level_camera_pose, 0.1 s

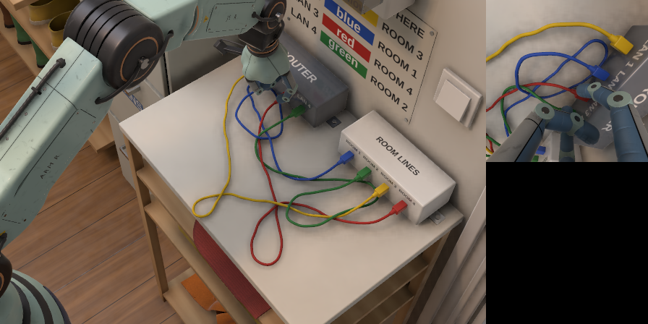R 52 1083 933, 10 99 8, 79 -13 61, 34, tips 0 28 102, 20 12 147, -20 11 147. Base. Camera 1149, 0 82 58, 100 0 0
R513771483510599508579487561034t500500500i500500500m500500500 B500500500

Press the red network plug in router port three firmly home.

R513771483511599508579487561034m500501500
